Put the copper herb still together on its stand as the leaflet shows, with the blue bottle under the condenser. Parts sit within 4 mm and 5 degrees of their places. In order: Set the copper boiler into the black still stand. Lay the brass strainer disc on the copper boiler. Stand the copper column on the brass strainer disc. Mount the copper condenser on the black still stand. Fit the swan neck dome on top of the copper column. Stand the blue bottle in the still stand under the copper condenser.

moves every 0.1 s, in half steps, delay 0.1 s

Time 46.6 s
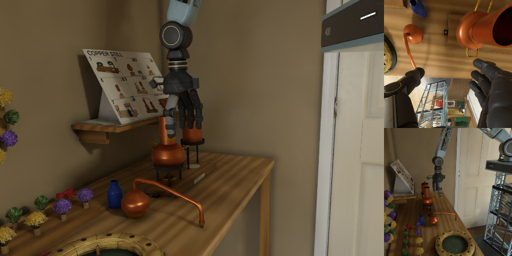C510 R489544498503600502544497590111t500432676i530566678m500567678r470566678e531369476

R417526424500522500500
R413530431501522503500
R411536434501522503500
R413544443502522501500
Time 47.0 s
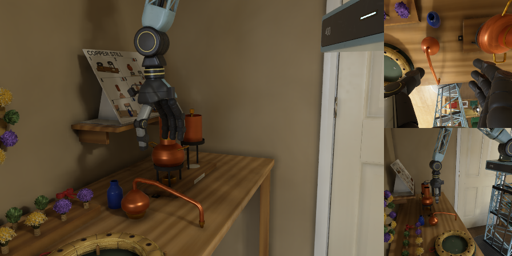C510 R472550483502600502557497582111t500432676i530566678m500567678r470566678e515374465

R421558452502522501500
R435568465501518503500
R462564482501510503500e459558491
R485550493e476544502
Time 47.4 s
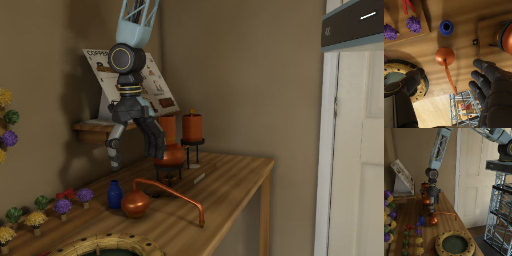C510 R457562474502600502568497573111t500432676i530566678m500567678r470566678e501386456

R498526499e491522504
hold
hold
hold
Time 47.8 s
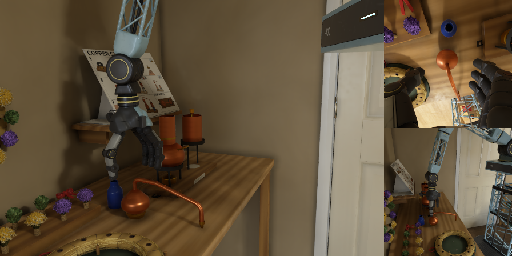C510 R456567474502600502569497573111t500432676i530566678m500567678r470566678e498392456

hold
R500514500t500504500i500499500m500498500r500498500
R500530500t500505500i500496500m500496500r500495500
R501548498t500505500m500496500r500495500
R498556499500502500500i500496500m500495500r500496500
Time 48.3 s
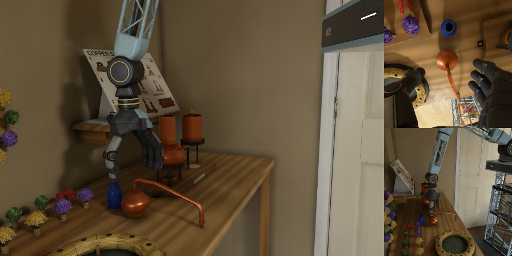C510 R456571474502600502568497573106t500435676i530564678m500564678r470563678e496396457

R498560499i500499500m500499500r500499500
R501560498t500509501i500496500m500495500r500495500
R501560498t500499500i500499500m500499500r500499500
R501558498t500502500i500498500m500497500r500497500
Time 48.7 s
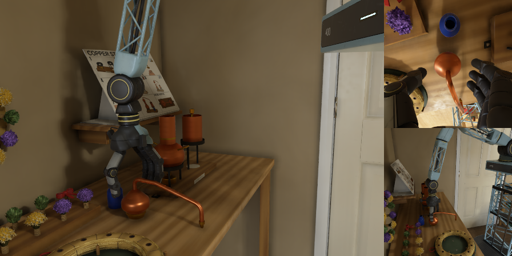C510 R456582474502600502569497572100t500438676i530561678m500561678r470560678e492404457

R498552499t500497500i500501500m500501500r500502500
R498540499
R498522499m500501500
hold
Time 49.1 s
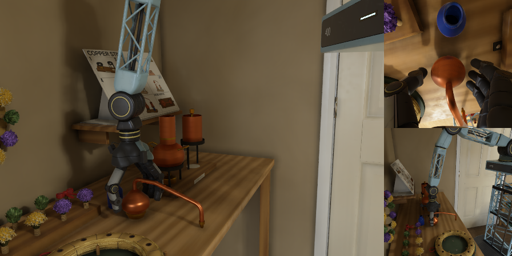C510 R456593473502600502569497572098t500438676i530561678m500560678r470560678e489414458

R501500498
hold
hold
hold
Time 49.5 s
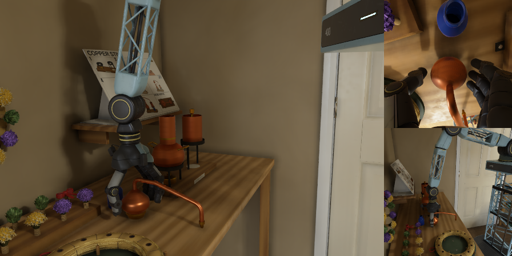C510 R456594473502600502569497572099t500438676i530561678m500560678r470561678e489415457

Rt500504500i500497500m500497500r500496500
R503500499t500507500i500494500m500493500r500493500
Rt500510500i500491500m500490500r500490500
Rt500510500i500489500m500489500r500489500
Ri500488500m500489500r500489500
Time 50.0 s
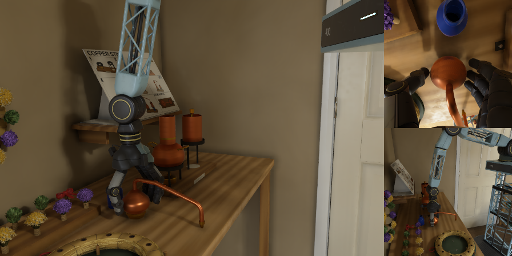C510 R456594473502600502569497572084t500445676i530554678m500553678r470553678e489415457

Rt500505500i500488500m500501500r500488500
Rt500503500i500499500m500498500r500499500
Rt500514498i500498499m500492499r500497499
Rt500524496i500493499m500485499r500493499
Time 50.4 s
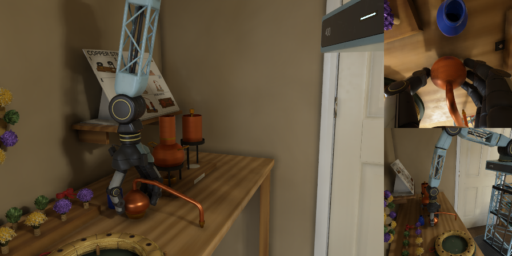C510 R456594473502600502569497572080t500448676i530545678m500552678r470543678e489415457

R500496500t500526495i500490498m500482498r500490498
R500480500t500528494i500486498m500476497r500487498
R501458503500498500500t500528494i500485498m500475497e515462507
R501428514500488500500
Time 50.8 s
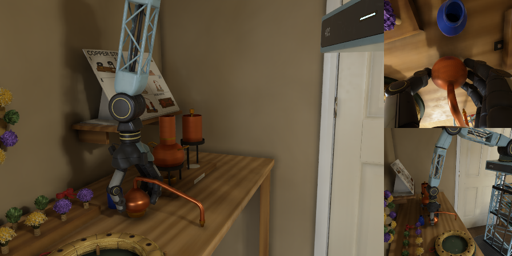C510 R456591473502600502569497572077t500451676i530543678m500552678r470541677e489414457

R501408529500478500500
R500406542500468500500
R502416548498462499500
R502428548498460499500
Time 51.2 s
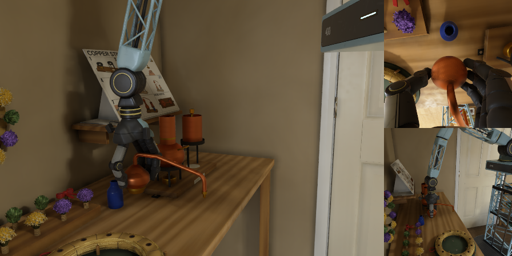C510 R456574479501600503555497583077t500451676i530543678m500552678r470541677e496400461

R503430549500460500500e555456545
R506432544500458500500e556458543
R506430544500458500500e557460541
R507428542500460500500e559460538
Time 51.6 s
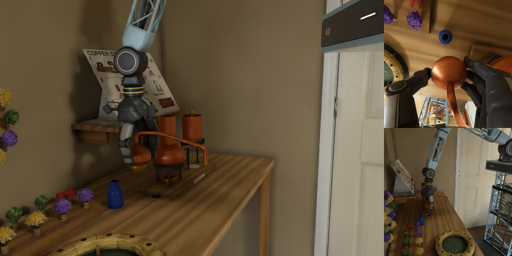C510 R457560489500600503529497596077t500451676i530543678m500552678r470541677e507390469

R507428542500460500500
R510424541500460500500
R513422545500460500500
R516422547499460497500
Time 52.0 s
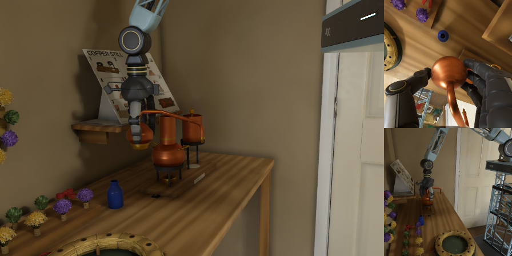C510 R459545497499600503500497600077t500451676i530543678m500552678r470541677e520381476

R519420549499460497500
R522422553500460500500e574468536
R527428556500460500500
R533438562500460500500
